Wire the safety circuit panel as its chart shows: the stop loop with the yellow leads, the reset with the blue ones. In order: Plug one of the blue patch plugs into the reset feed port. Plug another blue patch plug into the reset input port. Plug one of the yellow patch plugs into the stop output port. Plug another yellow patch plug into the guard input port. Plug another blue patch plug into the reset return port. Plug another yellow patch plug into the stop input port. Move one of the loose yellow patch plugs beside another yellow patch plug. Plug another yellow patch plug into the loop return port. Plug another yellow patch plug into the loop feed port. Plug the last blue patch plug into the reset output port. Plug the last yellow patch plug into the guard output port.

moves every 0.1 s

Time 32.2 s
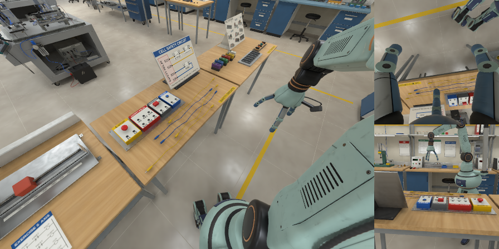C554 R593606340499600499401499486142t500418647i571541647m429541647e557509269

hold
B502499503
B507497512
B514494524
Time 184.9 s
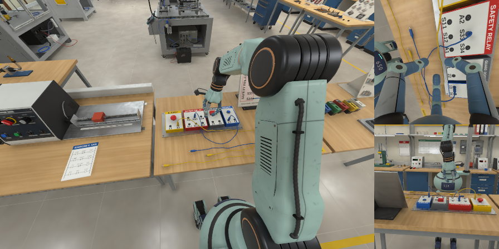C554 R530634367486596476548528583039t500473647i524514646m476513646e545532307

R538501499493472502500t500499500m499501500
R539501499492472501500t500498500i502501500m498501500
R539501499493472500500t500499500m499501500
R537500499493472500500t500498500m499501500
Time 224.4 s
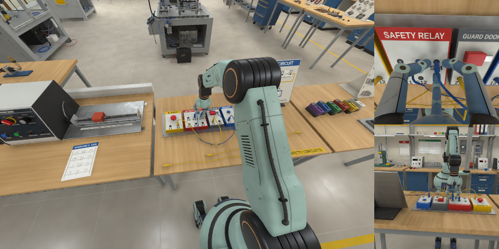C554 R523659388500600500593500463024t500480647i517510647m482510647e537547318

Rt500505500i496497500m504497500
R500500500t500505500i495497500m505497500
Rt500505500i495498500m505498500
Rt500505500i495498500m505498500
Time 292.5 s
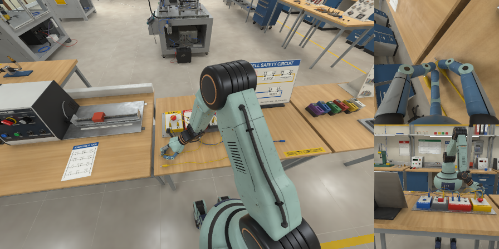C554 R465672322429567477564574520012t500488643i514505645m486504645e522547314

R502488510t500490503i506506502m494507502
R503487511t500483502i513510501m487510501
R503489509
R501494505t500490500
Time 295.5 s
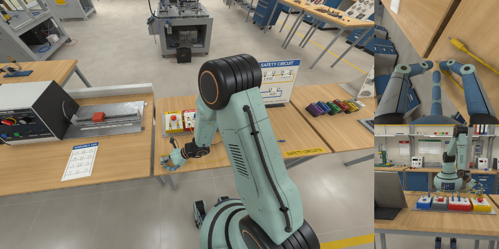C554 R468671307427567489566574510019t500482645i515509645m485509645e521542310

R499505498
R499505498
R499505498
R499505499
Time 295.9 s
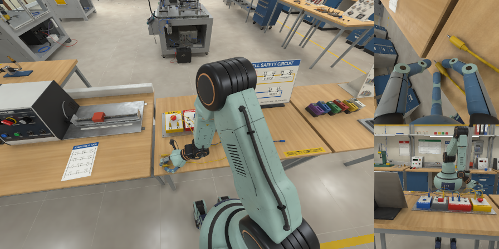C554 R468673306426567489566574510027t500479647i518511646m482511646e520544311

R499505499
R499505498
R500499500
hold
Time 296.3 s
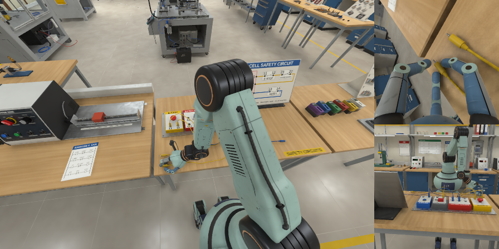C554 R468674306426567489566574510025t500479647i518509646m482509646e519545311

Rm499502501
hold
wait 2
R500503500t500502499i498499499m502499499
R500506500t500505498i494496497m506496497
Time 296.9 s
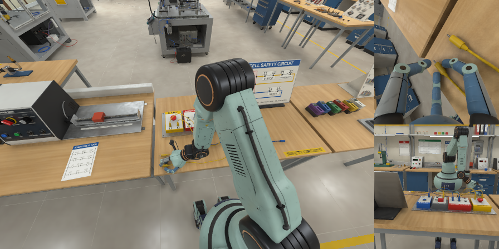C554 R468674306426567489566574510025t500479646i518510646m482509646e519545311

R500507500t500509496i490495495m510495495
R499506500t500507498i492497497m508498497
R499505500t500506497i492498497m508498497
Rt500501500i496501500m504501500
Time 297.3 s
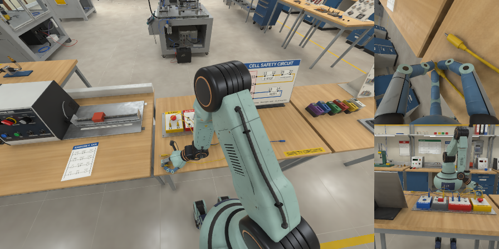C554 R468676306426567489566574510010t500487643i512503642m488503642e519547313

Rt500503499i493500498m507500498
Rt500503499
Rm508501498
R499502499
R499496499
R499489499
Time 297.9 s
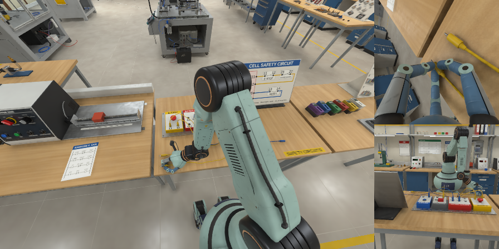C554 R468675306426567489566574510008t500489643i512503643m488503643e519546312

R500487500m507499497
R500488500
R500487500
R500486500
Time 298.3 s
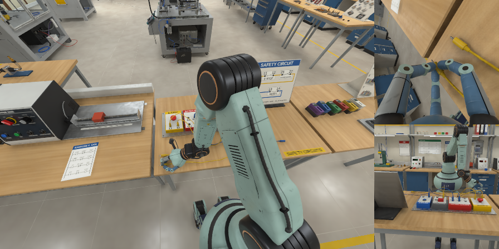C554 R468669306426567489566574510008t500489643i512504643m488504644e521541308

R500491500
hold
hold
R502491503500500499500
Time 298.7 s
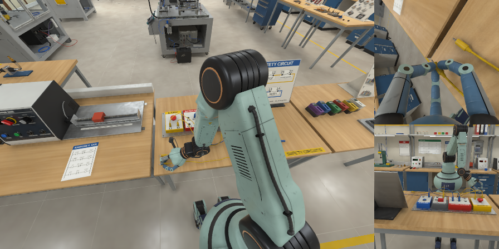C554 R468667306426567489566574510008t500489643i512504643m488504644e521539307

R504479506500500497500
R506468509501500495500
R507461512501501494500
R510455516501502491500
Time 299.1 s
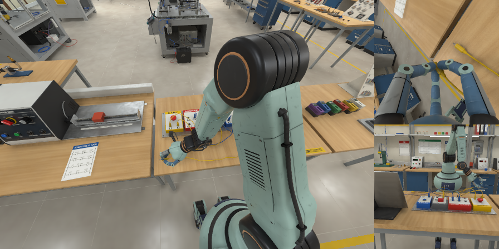C554 R470654310431572490571570510008t500489643i512504643m488504644e528526296

R511455519501503489500
R512464520501507487500
R513476521501510485500
R512487521501511485500
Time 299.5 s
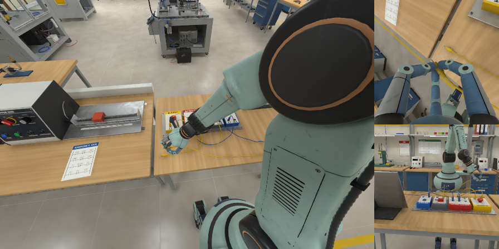C554 R476639318445583497583555504008t500490643i512504643m488504644e535514280

R511493521500512486500
R511496520499513486500
R511497520498513486500
R511497520498513487500
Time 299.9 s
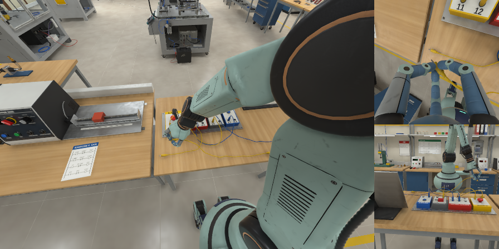C554 R482637327464593504592537487008t500490643i512504643m488504644e536513277

R511497519498513487500
R511497519497513486500
R512497520496513486500
R513497521495513486500
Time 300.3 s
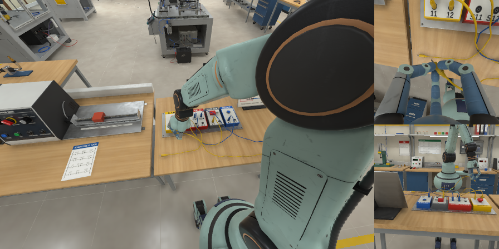C554 R487636336484599505593517468008t500490643i512504643m488504644e533515280

R512497521495512486500
R513498523494511486500
R513499525493508485500
R513500527493502485500
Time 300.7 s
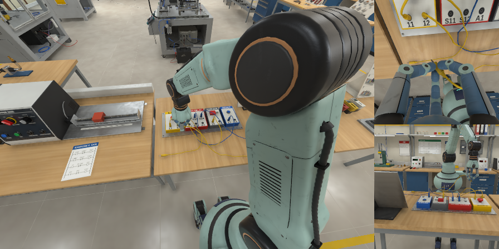C554 R494635346505600496588494453008t500490643i512504643m488504644e528521289

R513502528493495485500
R512503526494491486500
R510503525495488486500
R509503524495487486500
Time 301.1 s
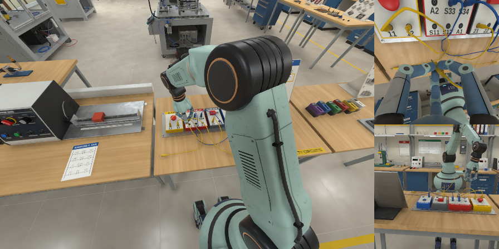C554 R499636357527596489589471465008t500490643i512504643m488504644e522532300

R509503523496487487500
R510504523497487487500
R510504523497487486500
R509510520498488487500
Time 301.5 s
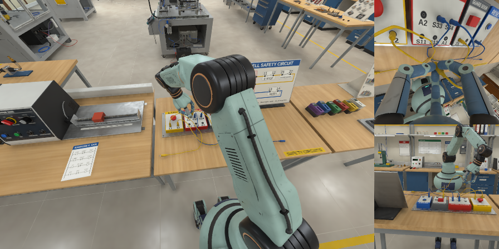C554 R504637368547588491586452485008t500490643i512504643m488504644e516543308

R507518516499489488500
R505526510500491489500
R504531505500493491500
R504532501500494494500
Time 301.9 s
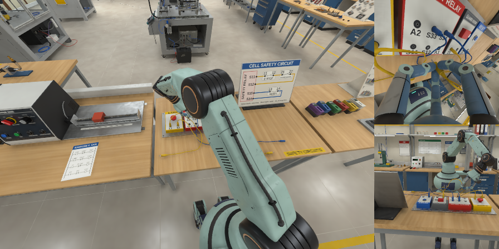C554 R507647373561579497579439497008t500490643i512504643m488504644e511553312

R506529500500496496500
R510519501500498497500
R512511501t500503499i491498496m510498496
R508504501
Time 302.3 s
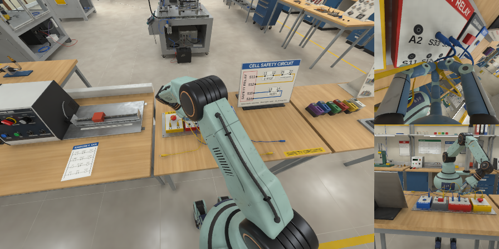C554 R511656373565576499576435500008t500490642i512504643m488503644e510558315

R503501500
Ri490497496
R500500500t500502500
hold
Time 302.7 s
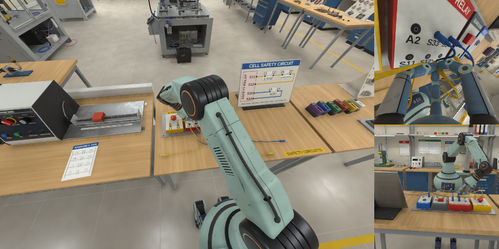C554 R512656373565576499576435500006t500491642i512504644m488503644e510557315

hold
R498502501500500502500t500503499i489497495m511497495
R496505501499500504500
R497505501
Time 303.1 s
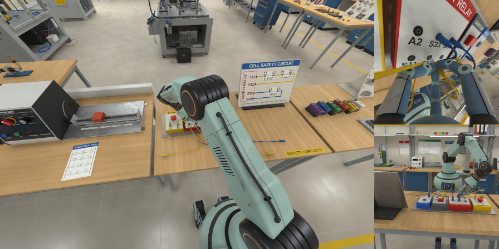C554 R511657373563578499578437500006t500492643i512504644m489503644e510558315

R499505500
R501504499t500503499
R502503499
R503503499
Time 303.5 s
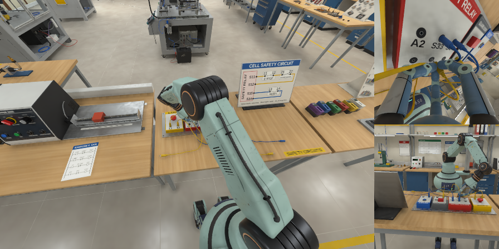C554 R511659373562578498578438500006t500492643i512504644m489503644e510558315

R503503498i488496495
Rm512497495
R500502499
Rt500504498
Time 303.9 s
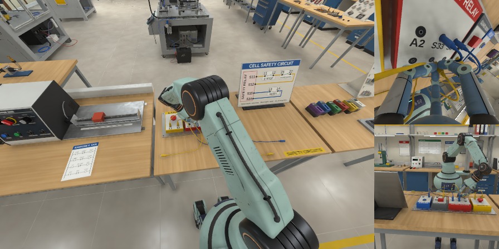C554 R512660373562578498578438500005t500492643i512504645m489503645e510558315

R500502500m512496494
hold
Ri487496494
hold
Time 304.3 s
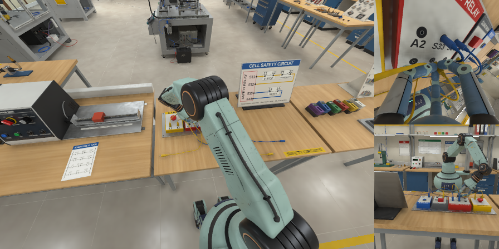C554 R512660373562578498578438500005t500493643i512504645m489503645e510558316

hold
R500501501
R499502501t500505497i485494492m515495492
R499504500t500506497
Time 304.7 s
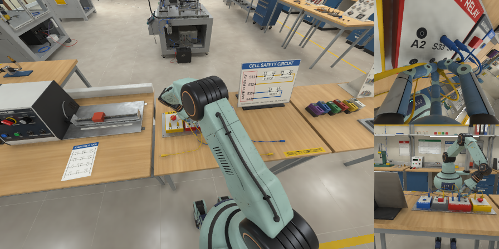C554 R511660373562578498578438500005t500493643i511504645m489503645e510559316

R498507500
R498509500
R498508500m515495492
R499506500i485494492
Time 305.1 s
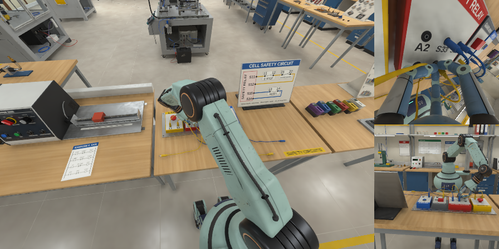C554 R511662373562578498578438500002t500495642i510503645m489503645e509561316

hold
hold
hold
R500500500t500504498
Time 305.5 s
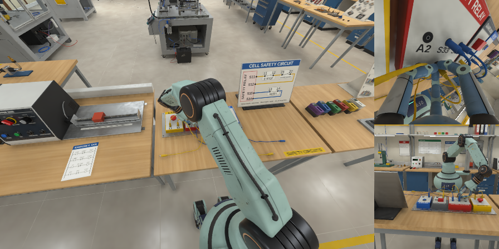C554 R511663373562578498578438500002t500495642i510503645m489503645e509561316

hold
Rm515495492
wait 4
Rt500501500i490497495m511497495
Rt500492503i498502499m502503499
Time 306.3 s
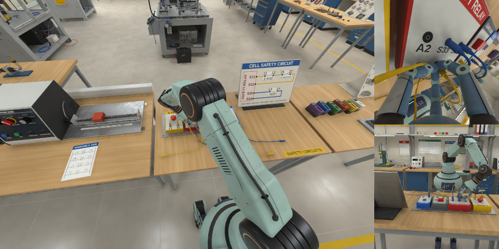C554 R511663373562578498578438500002t500495643i510503645m490503645e509561316

Rt500487504i505506501m495506501
Ri506507502m494507502
Rt500492502i506507502m493507502
Rt500492502i504504501
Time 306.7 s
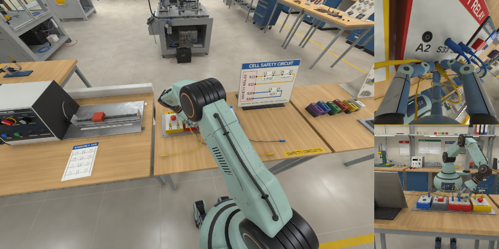C554 R511663373562578498578438500018t500487644i516510647m484509646e509561316

Rt500491503i501501500m499501500
Rt500489504i501500500
Rt500489504m500499500
R499501500500500501500t500486504i502500500m499500500
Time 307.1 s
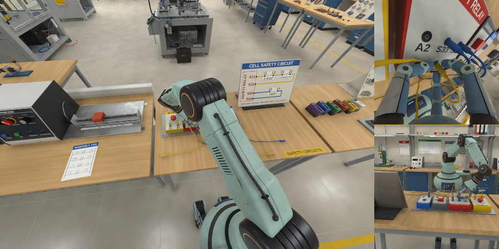C554 R511663373562578498578438500020t500486644i517510647m483510646e509561316

R500500500500500505500t500485504
R501499500500500511500t500483504i502501500m498501500
R502498501501501515500t500483505
R504498500501503517500t500484504
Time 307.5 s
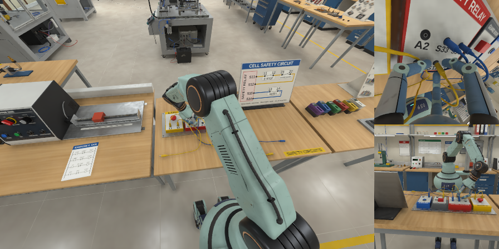C554 R511662373548588499588452499027t500478646i519510647m481511647e514554315

R505498500500504518500t500486504
R505498500501503518500i500502500
R506497500501503518500t500492503
R506496500501503518500t500496502i500503500
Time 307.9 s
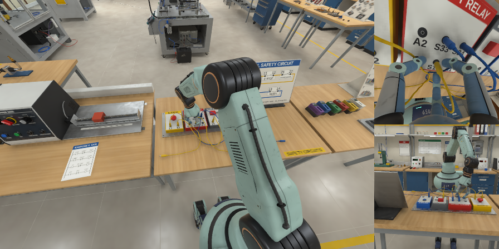C554 R512661373524597498597476494035t500466649i519510646m481511647e523545313

R506496501502503517500t500506499
R506497501502503515500t500510497
R505497500501503512500t500510497
R503498500501502510500
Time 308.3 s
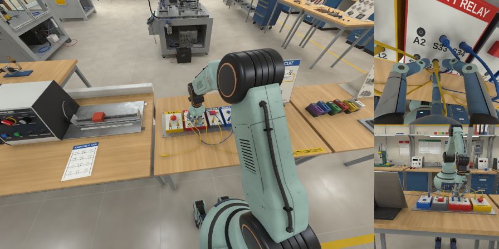C554 R514659373504600499599496490029t500476647i518511646m481511647e531540311

hold
Ri501502501
Ri502502501
R501500501
hold
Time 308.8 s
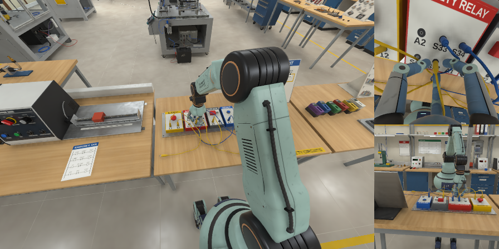C554 R514659373501600500599499490029t500478647i519512647m481511647e533539311

R499501500i501501500
R498502500t500505500i496497500m504498500
hold
Rt500505500i496497500m504498500
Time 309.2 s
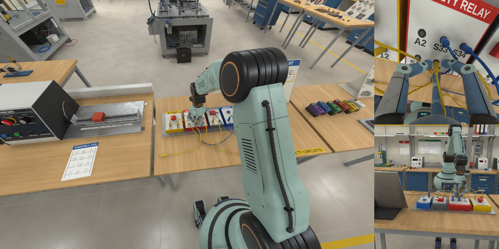C554 R513660373501600500599499490021t500482647i516509647m484509647e532539311

R500500500t500505500i495497500m504498500
Rt500505500i495497500m504498500
Rt500505500i495497500m504497500
Rt500505500i495497500m505497500
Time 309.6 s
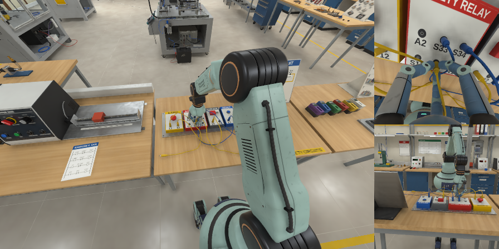C554 R513660373501600500599499490011t500487647i511506647m487507647e532539311

Rt500501500i495497500m501500500
Rt500506497i493496496m507496496
Rt500516491i481489487m520488487
Rt500521489i476486482m525486483
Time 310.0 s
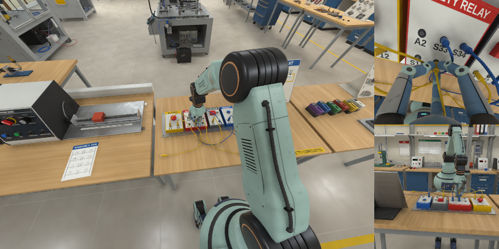C554 R513660373501600500599499490007t500489646i509505647m489506647e532539311

Ri477487483
Rt500519490
hold
R500500500
R500502500
R500505500
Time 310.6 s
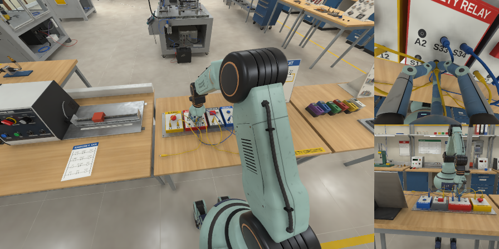C554 R513660373500600500599500490007t500490647i509505647m489507647e532539311

R500507500t500519488i476486482m525485482
R500509500t500522486i474484479m528483479
R500510500t500524485i471483476m530482476
R501512499t500524484i470482474m531481475
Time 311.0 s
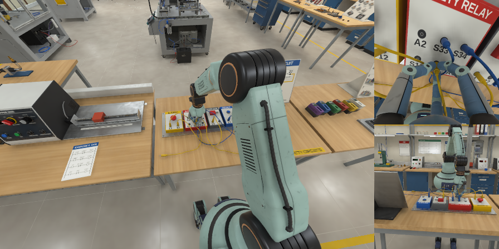C554 R513661373500600500599500490006t500490646i508505646m489507646e532540312

R501511499
R501512499
hold
hold
R500508499t500524485i471483476m530482476
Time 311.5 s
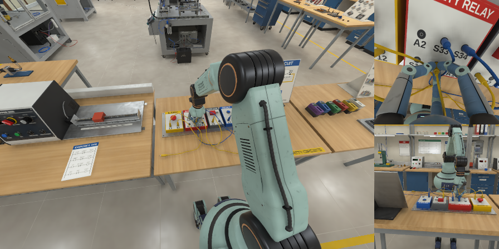C554 R513662374500600501599500490006t500490646i508505646m489507646e532540313

R500505499t500517490i478487484m523486484
R501502500t500502497i495497495m507495495
R501499500t500494500i506503500m497501500
R500494500t500488501i511507501m491505501
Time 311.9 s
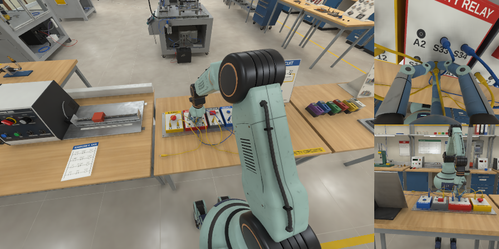C554 R513662373501600500599499490009t500487646i510505645m488507646e532540312

R500486500t500488501i512508501m490506501
R500479499t500492501i511507501
R499475499500500501500t500498500i508505500m498502500
R495467495500499503500t500501500i503501501
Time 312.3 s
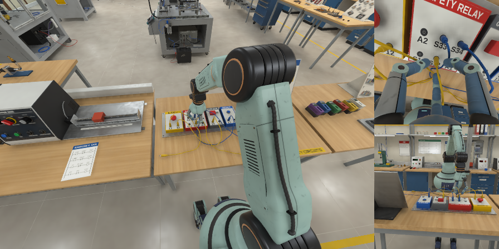C554 R513653373500600500599500490033t500476647i522513646m479512647e533536308

R490461489501499505500t500501500i499499500m501500500
R482462479501497510500t500499500
R475468472501496514500t500496500i501500500m497501500
R470479467500495517500i501501500
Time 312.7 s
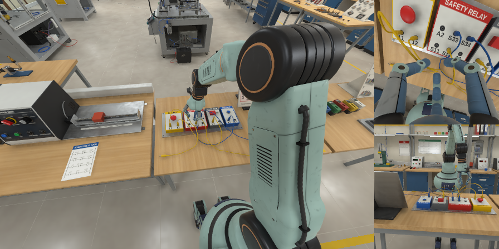C554 R506638365486599502599514494033t500476647i522513647m480512647e536525297

R467490464500494518500t500495500i504502500m495503500
R466497464500494519500t500496500i503502500m496503500
R467501464499494520500t500495500i504503500m495503500
R467506464499495520500t500495500i504502500m496502500
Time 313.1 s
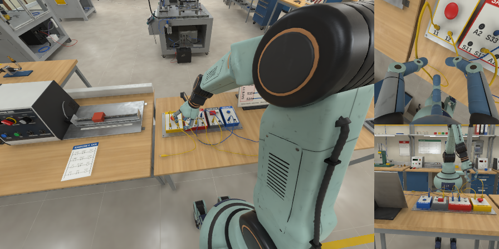C554 R491635349460592500592540502043t500470647i526515647m475515647e538519289

R467512464499495519500t500495500i505503500m495502500
R468522466498494518500
R471533469498495517500t500498500m497502500
R476543475498496514500
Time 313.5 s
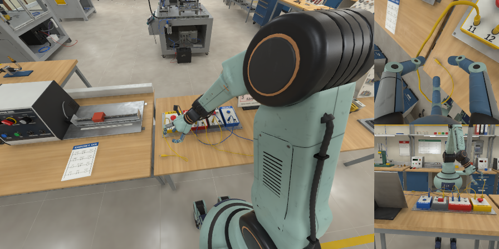C554 R476643334438578494578562507053t500465647i530517647m470517647e534522293

R482548480499497511500t500499500
R486547484499497509500
R490541487499498506500
R493531491499499505500
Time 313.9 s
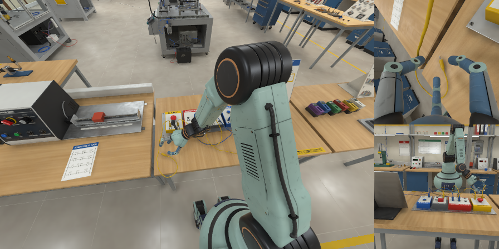C554 R470661327429569490569572509055t500465647i530518647m469518647e528536307

R495521494
R497512497500500502500
hold
hold
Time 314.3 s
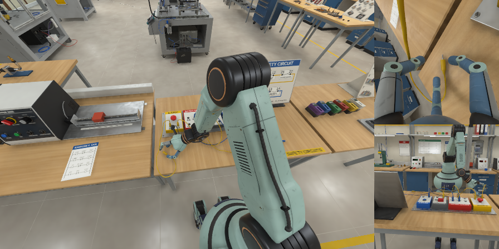C554 R468667326426567490566574509055t500464647i530518647m469518647e526542311

hold
hold
hold
hold
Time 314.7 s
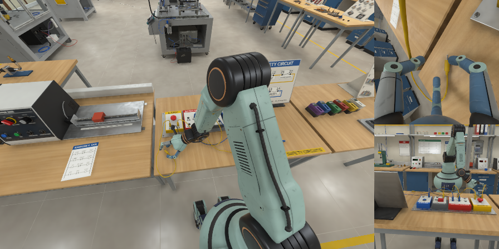C554 R468667326426567490566574509055t500464647i530518647m469518647e526541311

hold
hold
hold
hold
